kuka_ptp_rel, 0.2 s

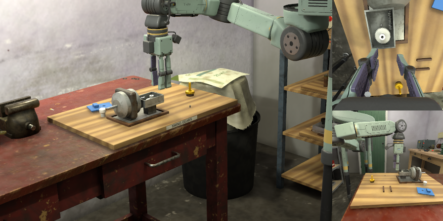R joints 31 100 -77 111 -76 99 -162, 632 194 112, 0 1 -100, 90 -44 0, 40. Torso joints 586. Base. Camera -143 1657 588, 43 -84 -33, -89 -45 -4

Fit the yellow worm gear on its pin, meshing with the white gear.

PTP_REL {A1 7.34, A2 -0.18, A3 1.26, A4 4.97, A5 0.97, A6 0.29, A7 4.98}
GRIP(39.5)
